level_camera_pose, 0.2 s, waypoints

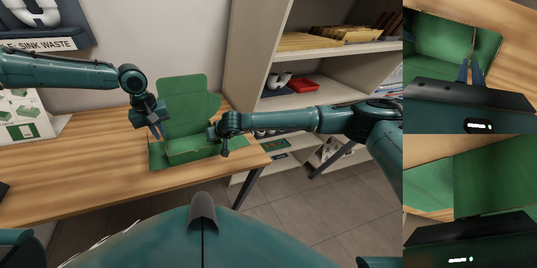R 56 442 421, -18 84 51, -95 -2 -30, 3. L -149 346 343, 11 99 4, -94 12 -32, 11. Base. Head 0 45. Camera 461, 0 71 71, 100 0 0
R514610355482584551405498470003 L463587336511599504406512468011 B500500500 E500500

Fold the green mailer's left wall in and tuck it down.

R514612355482584552405498470000 L451586332524597507408525469006
